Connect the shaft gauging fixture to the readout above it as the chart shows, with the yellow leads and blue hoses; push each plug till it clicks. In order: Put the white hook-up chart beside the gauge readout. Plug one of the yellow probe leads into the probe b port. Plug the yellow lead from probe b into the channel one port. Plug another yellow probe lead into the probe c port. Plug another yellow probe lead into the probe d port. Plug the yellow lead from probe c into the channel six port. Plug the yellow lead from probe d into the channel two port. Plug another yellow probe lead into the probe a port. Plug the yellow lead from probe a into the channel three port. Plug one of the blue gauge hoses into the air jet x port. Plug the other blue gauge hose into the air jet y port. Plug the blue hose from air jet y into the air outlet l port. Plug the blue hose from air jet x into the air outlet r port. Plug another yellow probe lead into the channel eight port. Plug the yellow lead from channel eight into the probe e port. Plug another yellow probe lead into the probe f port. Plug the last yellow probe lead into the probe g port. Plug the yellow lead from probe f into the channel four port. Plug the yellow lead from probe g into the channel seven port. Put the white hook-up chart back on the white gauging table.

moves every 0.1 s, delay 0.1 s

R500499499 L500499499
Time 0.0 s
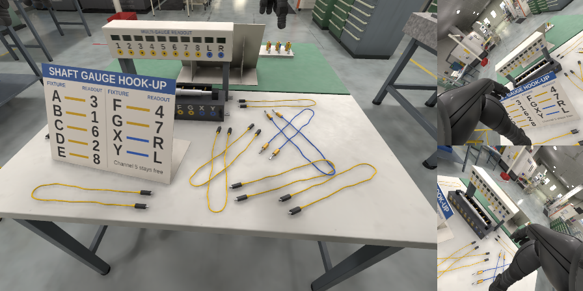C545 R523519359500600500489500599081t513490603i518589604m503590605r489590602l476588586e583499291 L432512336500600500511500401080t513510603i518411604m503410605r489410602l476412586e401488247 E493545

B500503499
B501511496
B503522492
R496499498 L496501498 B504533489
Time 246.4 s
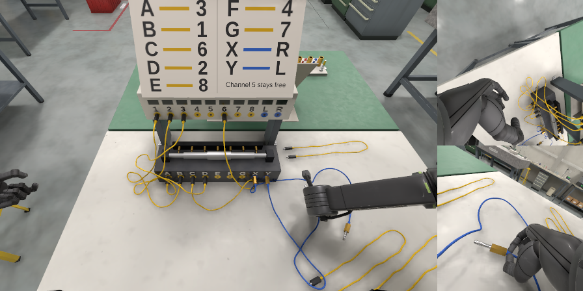C552 R577659316485596526599513506000t512532590i516545591m506538553r491536547l482535543e610564284 L388606311592516535518402499023t514485591i514436592m506463562r492466555l482467550e371554224 E500553

hold
hold
hold
hold
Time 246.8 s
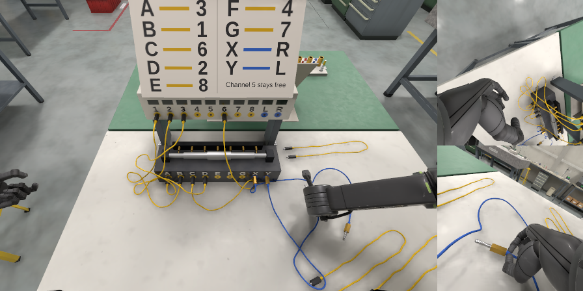C552 R577659316485596526599513506000t513532590i516545592m506538553r491536547l482535542e610564284 L388606311592516535518402499023t514485591i514436592m506463562r492466555l482467550e371554224 E500553

R501488499
R500474499500501501500e508484495
R499456500500501504500
R497444500499502507500
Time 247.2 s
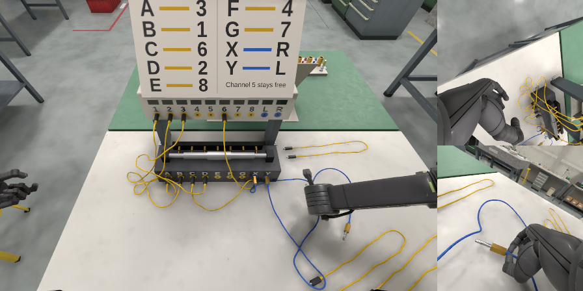C552 R577654316485596526599514506000t513532590i516545592m506538553r491536547l482535542e613560282 L388605311592516535518402499023t514485591i514436592m506463562r492466555l482467550e371554223 E500553

R494435501499503511500t503509496i502492495
R491430502499503514500t503510495i502491494
R486429503499504517500t503511494i502490493
R482429505499504519500t503512493i501488492
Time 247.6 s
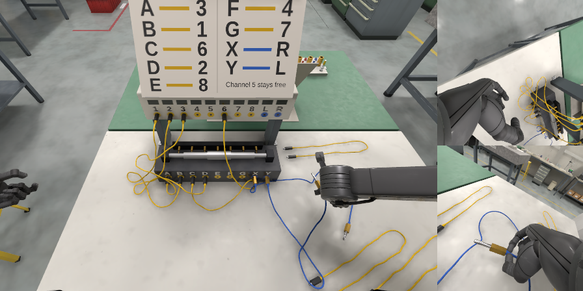C552 R575634317475593525597525503000t514532590i517545592m506538553r491536547l482535542e620551272 L388605311592516535517402499023t514485591i514436592m506463562r492466555l482467550e371554224 E500553

R478431507500504520500t503513492i502487492
R474433508500504521500e507480482
R469438510500504523500 Le500501500
R465444512499505525500
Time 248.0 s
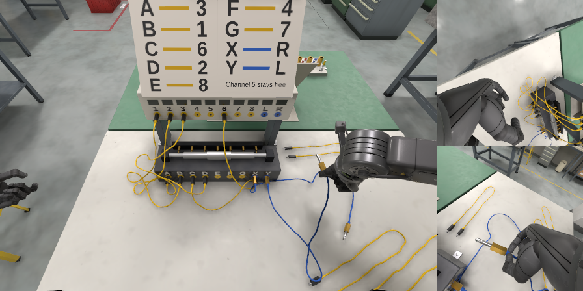C552 R567613320457586527589545498000t513532590i516545591m506538553r491536547l482535542e623545266 L388606311592516535517402499023t514485591i514436592m506463562r492466555l482467550e371554224 E500553

R462454514499505526500
R461465516500505526500
R460478517500505526500e494492512
R461490519500505526500
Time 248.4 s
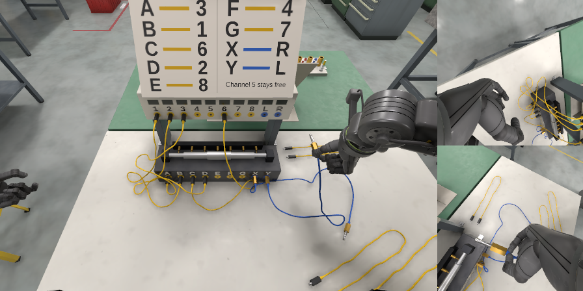C552 R555599324438573529574566493000t513532590i516545592m506538553r491536547l482535542e622542267 L388605311592516535518402499023t514485591i514436592m506463562r492466555l482467550e371555224 E500553

R462502521500505526500
R464513524501505526500
R468524527501506526500
R472532531501506527500
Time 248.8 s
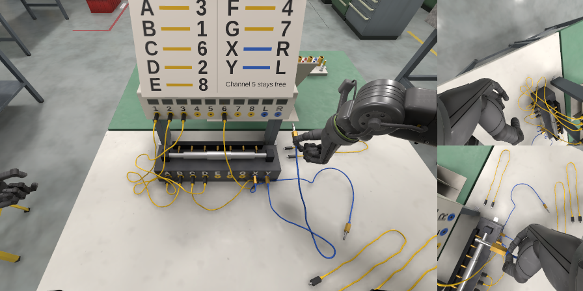C552 R542598331422553533553584490000t513532590i516545591m506538553r491536547l482535542e620543273 L388605311592516535518402499023t514485591i514436592m506463562r492466555l482467550e371555224 E500553

R477538535501506526500
R483540539501505525500
R490535539501504519500
R495527536502503512500
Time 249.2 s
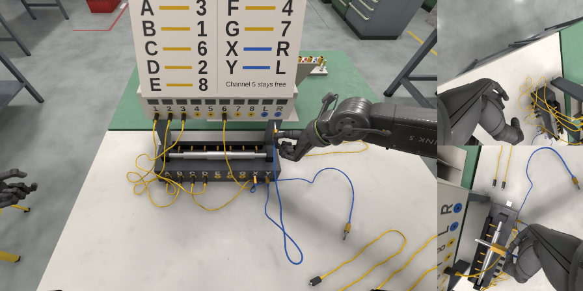C552 R534609343412531537528595488000t513532590i516545592m506538553r491536547l482535542e616550280 L388605311592516535518402499023t514485591i514436592m506463562r492466555l482467550e371555223 E500553

R499517526
R500509514
hold
R500500501500501501500t503512494i502489493
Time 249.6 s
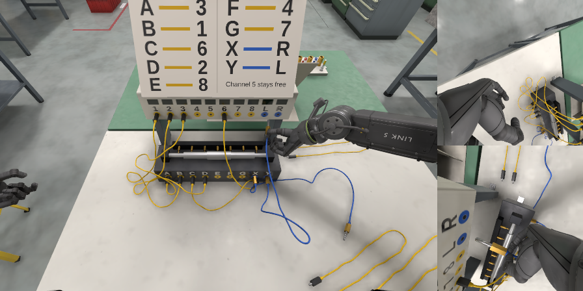C552 R533614350411524539521597488000t513532590i516545592m506538553r491536547l482535542e613554283 L388605311592516535518402500023t514485591i514436592m506463562r492466555l482467550e371555223 E500553

Rt502508496i501493496
R501500499t502506497i501494497
R501500499
hold
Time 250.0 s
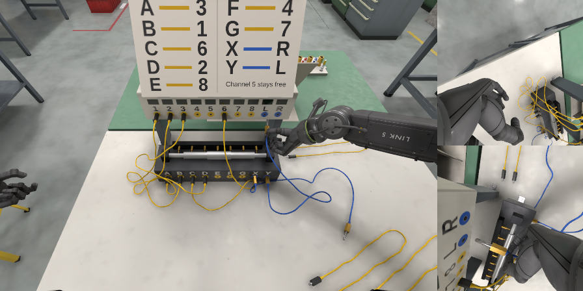C552 R533614351411523540520597488000t513532590i516545592m506538553r491536547l482535542e613554283 L388605311592516535518402499023t514485591i514436592m506463562r492466555l482467550e371555223 E500553

hold
hold
hold
hold
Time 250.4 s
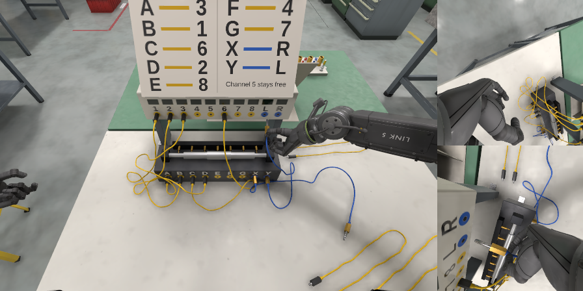C552 R533614351411523540520597488000t513532590i516545592m506538553r491536547l482535542e613554283 L388605311592516535518402499023t514485591i514436592m506463562r492466555l482467550e371555223 E500553

hold
hold
R499498502
R497496505
R496495509
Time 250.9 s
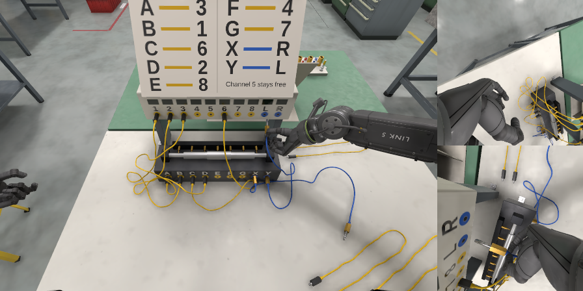C552 R533614352411523540520597488000t513532590i516545592m506538553r491536547l482535542e613554284 L388605311592516535518402499023t514485591i514436592m506463562r492466555l482467550e371555223 E500553

R497496511
R498497511
R499498511
hold
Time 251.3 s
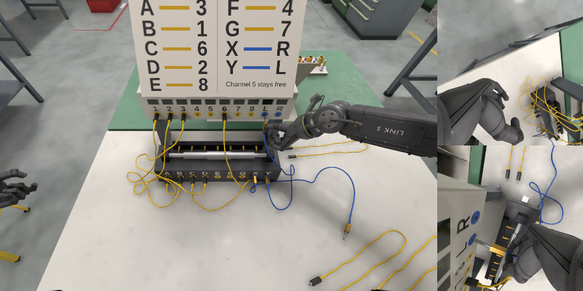C552 R532613355411523540520597488000t513532590i516545592m506538553r491536547l482535542e611554286 L388605311592516535518402499023t514485591i514436592m506463562r492466555l482467550e371555223 E500553

R501499504
hold
hold
hold
hold
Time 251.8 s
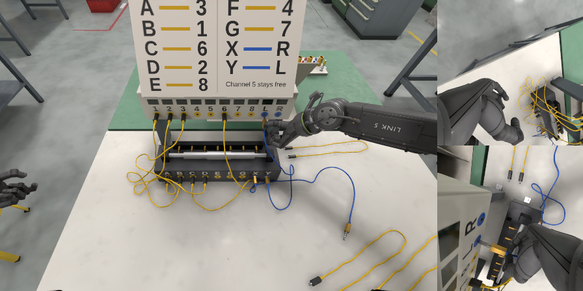C552 R532613357411523540520597488000t513532590i516545592m506538553r491536547l482535542e610554287 L388605311592516535518402499023t514485591i514436592m506463562r492466555l482467550e371555223 E500553

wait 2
R502499499
R504498500
R505497500
R505496500
R505496500
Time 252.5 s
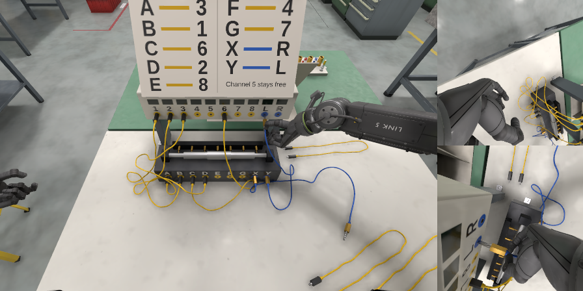C552 R533613357411523540520597488000t513532590i516545592m506538553r491536547l482535542e611554286 L388605311592516535518402499023t514485591i514436592m506463562r492466555l482467550e371555223 E500553

R504497505
R503498511
R501499515
R501499518e491500510
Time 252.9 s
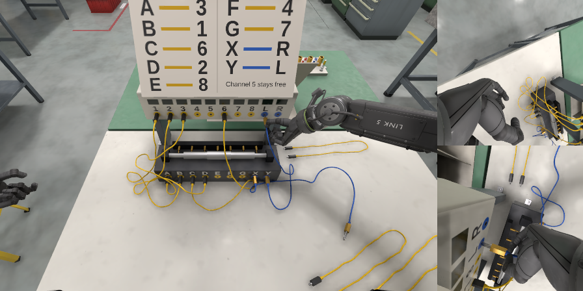C552 R534612360411523540520597488000t513531590i516545592m506538553r491536547l482535542e610554288 L388605311592516535518402499023t514485591i514436592m506463562r492466555l482467550e371555224 E500553

R501500518t502508496i501492495
R501500517t503510495i502491494
R500500514t504511495i502490494
Rt504512494i502488493
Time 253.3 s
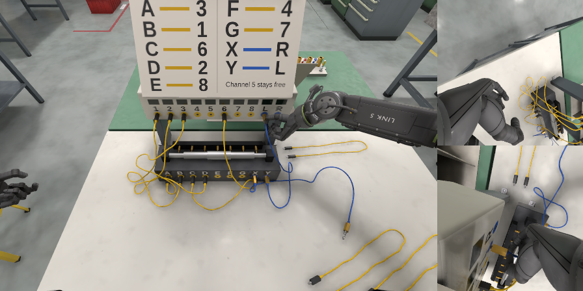C552 R534613364411523540520597488000t512532590i516546592m506538553r491536547l482535542e607555291 L388605311592516535518402499023t514485591i514436592m506463562r492466555l482467550e371555225 E500553

Rt504513493i503487492
R501499506t504514492
R501499506
hold
hold
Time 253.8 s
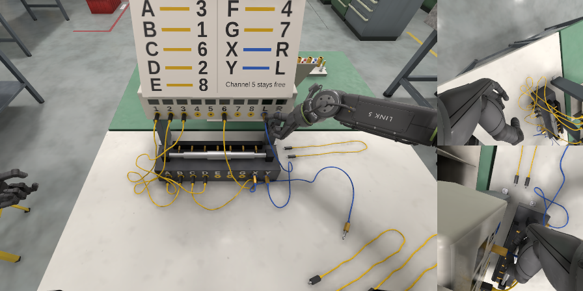C552 R534613365411523540520597488000t512532590i516546592m506538553r491536547l482535542e607555292 L388605311592516535518402499023t514485591i514436592m506463562r492466555l482467550e371555225 E500553

R501499498t504511494i502489493m500500501r500500501l500500501
R501499490t503500499i500501498m500499504r500499503l501498502
R501500481t502488501i498514500m500501506r500498506l501499504
R503498473t501483501i498518500m500499508r500498507l500499504
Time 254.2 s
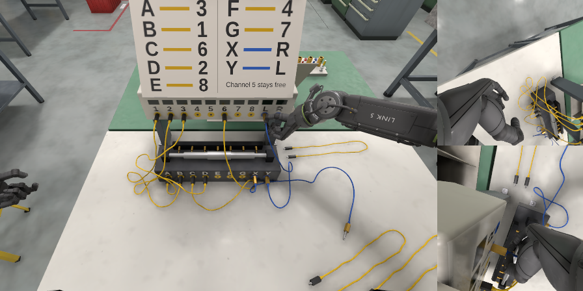C552 R534612362411523540520597488000t514530590i516548591m506537556r491535549l482533544e609555288 L388606311592516535518402500023t514485591i514436592m506463562r492466555l482467550e371554223 E500553

R510486472500501501500t500483500i498517500l500499503
R518472476500502503500t500490500i499508500r500499504l500500502
R522461483499506509500t499497499r500500502
R522456490498509515500l500500501
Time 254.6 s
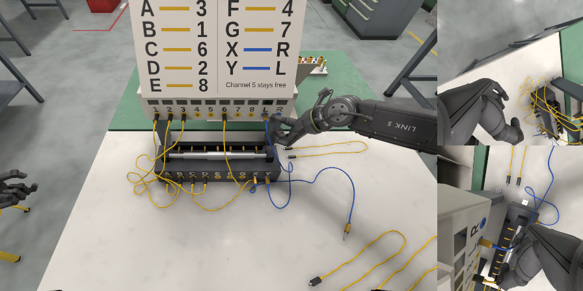C552 R538606355412521542517598487023t514514591i514564591m505536562r492534555l482533548e615552281 L388605311592516535517402499023t514485591i514436592m506463562r492466555l482467550e371555224 E500553

R518457497497512520500l500500501
R515460502497514521500l500500501
R513464506497515522500l500500501
R513467508497515522500
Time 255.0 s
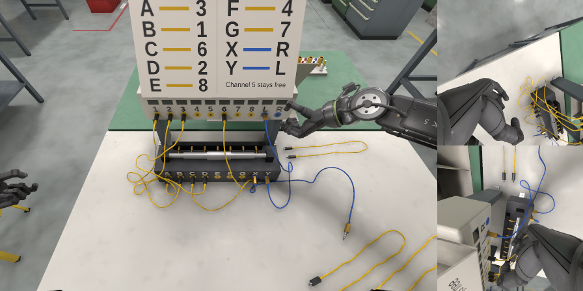C552 R543593355416504555494598483023t513515590i513564591m505536562r492534556l482533549e620551273 L388605311592516535518402499023t514485591i514436592m506463562r492466555l482467550e371555224 E500553

R514470510498516522500
R516472512498517521500l501500501
R518475513498517520500
R521476514497518520500
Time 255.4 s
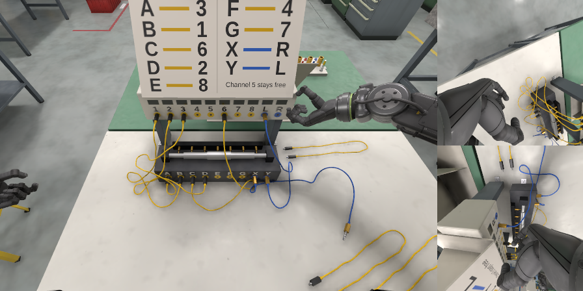C552 R548583359428488569469594484023t513515590i513564591m505536562r492534556l482533550e622552268 L388605311592516535518402499023t514485591i514436592m506463562r492466555l482467550e371555224 E500553

R523478514497518519500
R525479515497519519500
R527483514496519518500
R529485514496519518500
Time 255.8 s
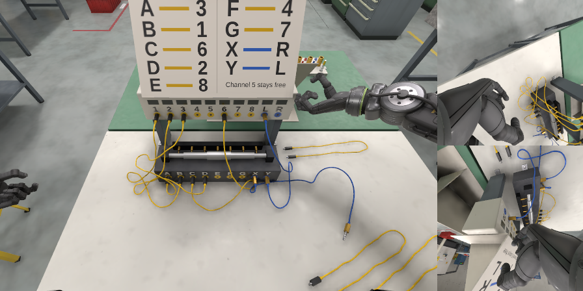C552 R556576365447478582448585489023t513515590i513564591m505536562r492534556l482533550e623552265 L388605311592516535518402499023t514485591i514436592m506463562r492466555l482467550e371555224 E500553

R531488514495520517500
R533489514495520517500
R534492513495521516500
R536495511494521516500
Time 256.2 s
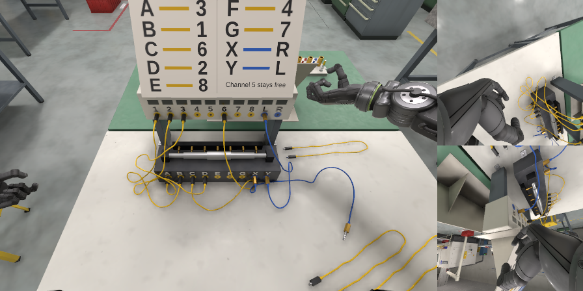C552 R566573370470475592432573498023t513515590i513564591m505536562r492534556l482533550e624553263 L388605311592516535518402499023t514485591i514436592m506463562r492466555l482467550e371555224 E500553

R537497510494521515500
R538499509493521515500
R538502507493521515500
R540505506492521514500
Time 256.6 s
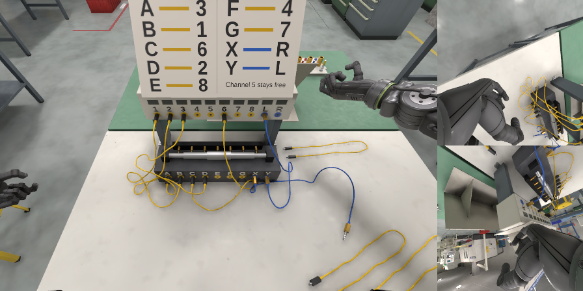C552 R579573373496479598421561510023t513515590i513564591m505536562r492534556l482533550e624551261 L388605311592516535518402499023t514485591i514436592m506463562r492466555l482467550e371555224 E500553

R540508504491521514500
R541510503490521513500
R540513500489521513500
R539515497489520513500
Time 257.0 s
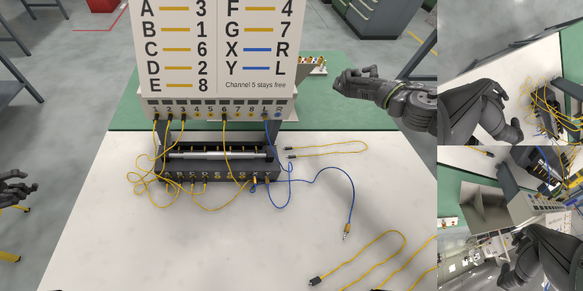C552 R592576375520491597417550522023t513515590i513564591m505536562r492534556l482533550e625546260 L388605311592516535518402499023t514485591i514436592m506463562r492466555l482467550e371555224 E500553

R538518495488520513500
R538519494487520513500e501494497
R536521492487520512500
R534523489486520512500
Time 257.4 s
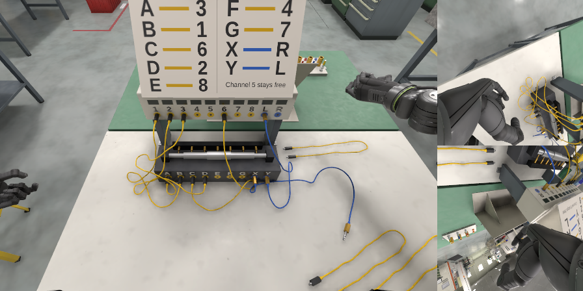C552 R605582373541507591416542534023t513515590i513564591m505536562r492534556l482533550e625544258 L388605311592516535518402499023t514485591i514436592m506463562r492466555l482467550e371555224 E500553

R531525486485519512500e501500497
R530526484485518512500e501502496
R528528482484518513500e502506496
R527528481484517513500e502507496
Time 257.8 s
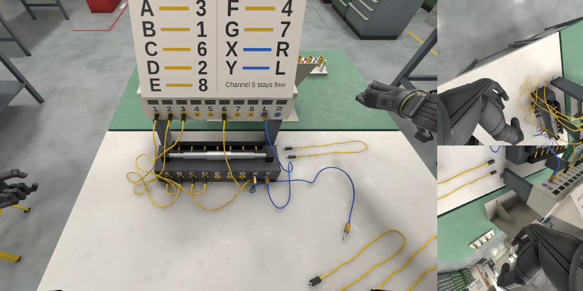C552 R615591369556527578419538545023t513515590i513564591m505536562r492534556l482533550e626544257 L388605311592516535518402499023t514485591i514436592m506463562r492466555l482467550e371555224 E500553

R523529478483517513500e501506496
R520529476482516513500e502506495
R518529474482515513500e501504497
R516528474482515513500e502503497
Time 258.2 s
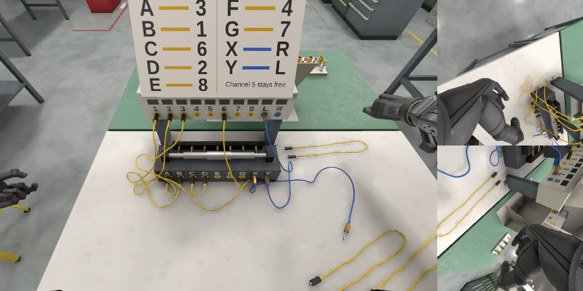C552 R622601361563549561422535552023t513515590i513564591m505536562r492534556l482533550e626546255 L388605311592516535518402499023t514485591i514436592m506463562r492466555l482467550e370555224 E500553

R513528472482514514500
R509528471481513514500
R506528469481512514500
R504527468480512514500
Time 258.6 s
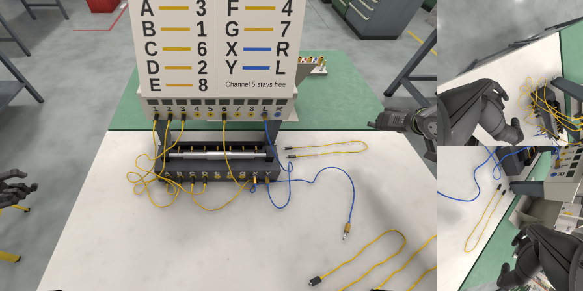C552 R625611352561568540425535556023t513515590i513564591m505536562r492534556l482533550e626547254 L388605311592516535518402499023t514485591i514436592m506463562r492466555l482467550e370555224 E500553

R501525468481511515500
R498523467481510516500
R495522467481509516500
R493521467480509517500
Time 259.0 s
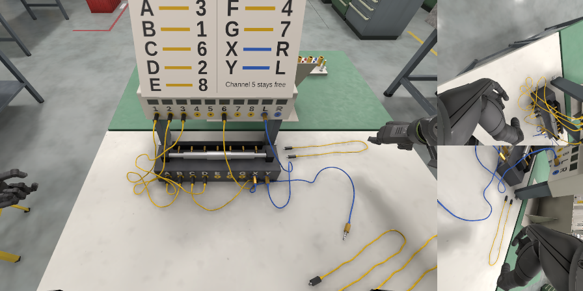C552 R625619341552584518426534557023t513515590i513564591m505536562r492534556l482533550e626547253 L388605311592516535518402499023t514485591i514436592m506463562r492466555l482467550e370555224 E500553

R491520467481508517500
R489518467481508518500
R487516468482507519500
R485515469482506519500
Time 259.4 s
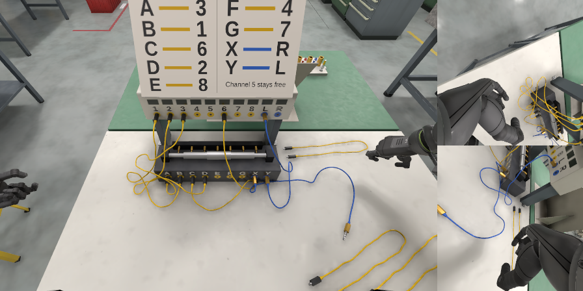C552 R621626330536593495424532557023t513515590i513564591m505536562r492534556l482533550e626548253 L388605311592516535518402499023t514485591i514436592m506463562r492466555l482467550e370555224 E500553

R483514470482505520500
R482513471483505520500
R481514472484505521500
R480516474485504522500
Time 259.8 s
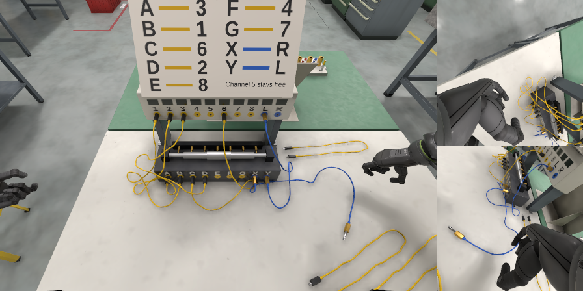C552 R615630321514596476421526556023t513515590i513564591m505536562r492534556l482533550e626549254 L388605311592516535518402499023t514485591i514436592m506463562r492466555l482467550e370555224 E500553

R480522475486504522500
R481531476487504521500
R485544478490504517500e493522519
R490554480493504512500e491528520
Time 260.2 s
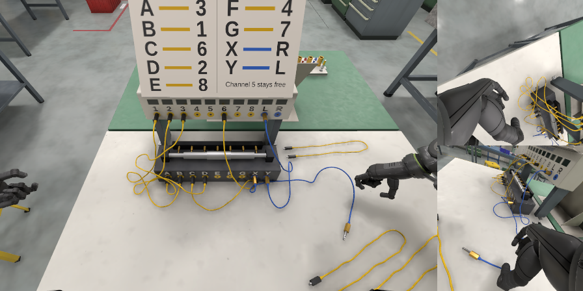C552 R608639313491592462419515556023t513515590i513564591m505536562r492534556l482533550e625552259 L388605311592516535518402499023t514485591i514436592m506463562r492466555l482467550e370555224 E500553

R494555482496502506500e491531516
R497548485498501502500e492529511
R499532489
R500517493
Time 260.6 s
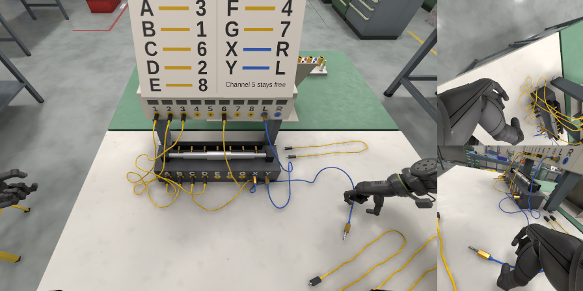C552 R606655308485590459419513557023t513515590i513564591m505536562r492534556l482533550e622561263 L388605311592516535518402499023t514485591i514436592m506463562r492466555l482467550e370555223 E500553

hold
hold
hold
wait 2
R497503494t501504500i501495500
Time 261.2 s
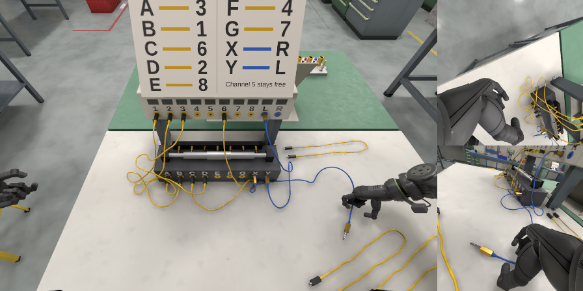C552 R606656307486590459419513557023t513515590i513564591m505536562r492534556l482533550e622562263 L388605311592516535518402499023t514485591i514436592m506463562r492466555l482467550e370555224 E500553

R493508489
R491515485500501499500
R490520484i500495500
R493523487t500501500i500495500
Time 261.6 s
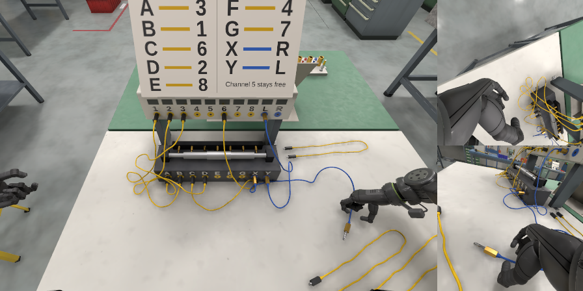C552 R604660304486590459420514558016t514519590i514559591m505536562r492534556l482533550e622563262 L388605311592516535518402499023t514485591i514436592m506463562r492466555l482467550e370555224 E500553

R495523491t500502500i500495500
R498517496t501503500i501495500
Rt501504500i501495500
Rt501504500i501496500
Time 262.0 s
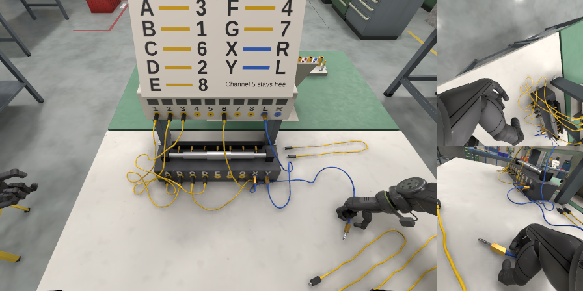C552 R603666302486590459420514558010t514521590i515552590m506536562r492534556l482533550e621566264 L388605311592516535518402499023t514485591i514436592m506463562r492466555l482467550e371555224 E500553

R501502498t500504500i500497501
Rt500504500i500497501
Rt500504500 L501499499
Rt500504500i500497501
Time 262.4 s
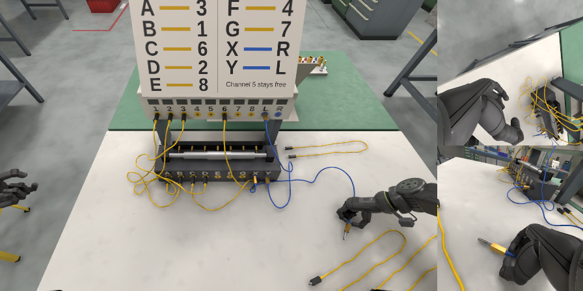C552 R603666302486590459420514558003t515526590i516547590m506536562r492534556l482533550e621567264 L388605311592516535518402499023t514485591i514436592m506463562r492466555l482467550e371555224 E500553

Rt500503500i500497501
Rt500504500
R501500498t500499500i500502501
R501494498t500504498i500498499r500500499l500500499
R501487498t501510495i501492496m500500498r500500497l500500498
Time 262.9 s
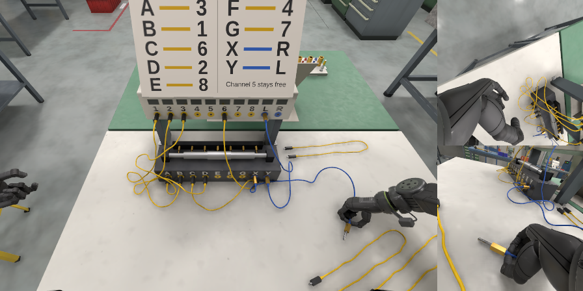C552 R603666302486590459420514558000t515528591i516546591m506536562r492534556l482533550e621566263 L388605311592516535518402499023t514485591i514436592m506463562r492466555l482467550e371555224 E500553

R500480499t502512494i502490495m500500497
R500477500t501507497i501494497l501500498
R499482500t501506498i501495498m500500497r500500498l501500498
Rm500500497r500500498
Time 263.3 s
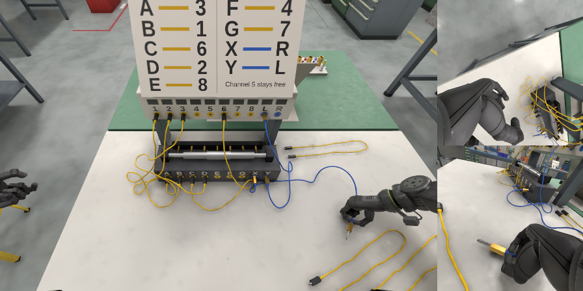C552 R603660302487590459420514558000t515530590i516544591m506536559r492534553l483533548e623562260 L388605311592516535518402499023t514485591i514436592m506463562r492466555l482467550e370555224 E500553

R500496499r500500498l500500498
Ri501494497m500500497r500500498l500500498
hold
Rm500500498r500500498l500500498
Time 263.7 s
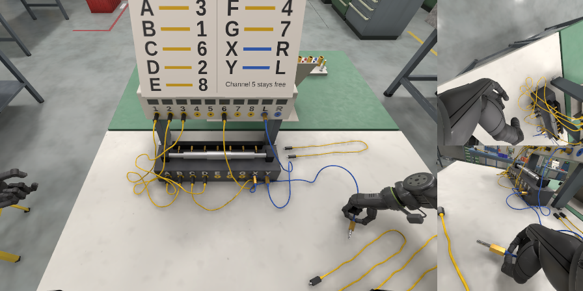C552 R603659302486590459420514558000t515530591i516544591m506536556r492534551l482533545e623562260 L388605311592516535518402499023t514485591i514436592m506463562r492466555l482467550e370555224 E500553

hold
Rt501507497m500501498r500501498l500501499
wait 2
R503486498500501500500
R506472497500502499500r500501499l500501499
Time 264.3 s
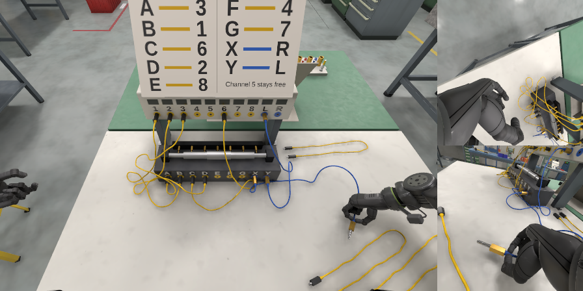C552 R603659302486590459420514558000t515530591i516544591m506537553r492534548l482534544e623561260 L388605311592516535518402499023t514485591i514436592m506463562r492466555l482467550e370555224 E500553

R510454494500504498500
R511443491499507497500t501507496i501493496
R509435487497511495500t501509495i502492495r499501499
R506433486496515493500t501510495i502491495
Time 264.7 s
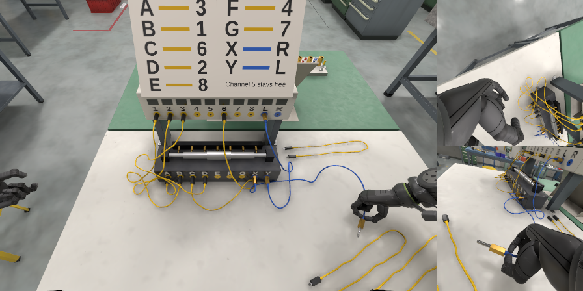C552 R605645301487591460423516562000t515530591i516544591m506537553r492535548l482535543e627553248 L388605311592516535518402499023t514485591i514436592m506463562r492466555l482467550e370555224 E500553

R500439487494519493500t501512494i502490494
R496449489493522493500t502513493i503489493
R492460493492524494500t502514492i503487492
R489468496492525495500
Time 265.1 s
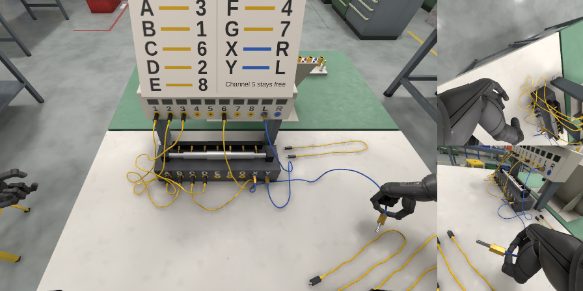C552 R606626297486589457439526575000t514531591i516544591m506537553r491536547l482535543e628547234 L388605311592516535518402499023t514485591i514436592m506463562r492466555l482467550e370555224 E500553

R487475498492525497500
R486479501492525498500t502514492
R485483503493526499500
R485485505494526500500
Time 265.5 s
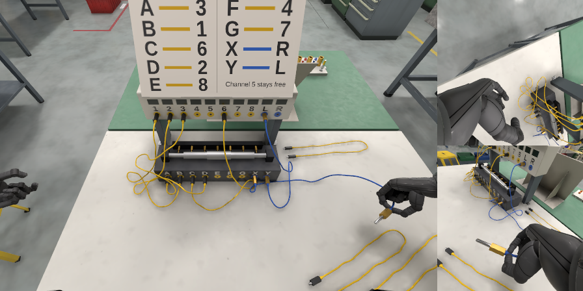C552 R601618297477586455462535586000t514531591i516544592m506537553r491536547l482535543e627544229 L388605311592516535518402499023t514485591i514436592m506463562r492466555l482467550e370555224 E500553

R484487506494526501500
R484488508495526501500
R484489509495526502500
R483489511495526502500
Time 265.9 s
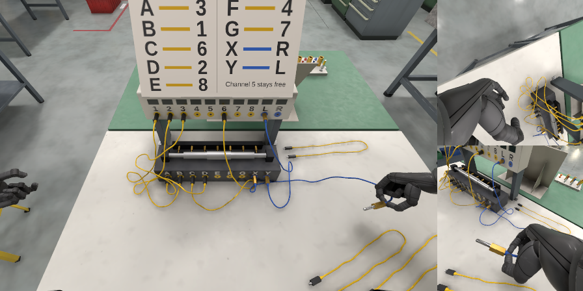C552 R596614299465583457487541590000t514531591i516544592m506537553r491536547l482535543e627543228 L388605311592516535518402499023t514485591i514436592m506463562r492466555l482467550e370555224 E500553

R483490512495526503500
R483490513496526504500
R484490513496526505500
R484490514497526505500
